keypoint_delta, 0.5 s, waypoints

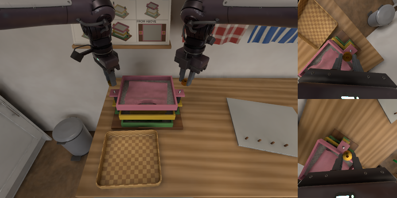R 151 343 422, 0 100 0, 65 0 -76, 27. L -154 344 421, 1 100 0, -65 0 76, 29. Base. Head 0 47. Camera 593, 0 73 68, 100 0 0

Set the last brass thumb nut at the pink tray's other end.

R503500500516500479481500520 L502499500519501477481501522 B501508500
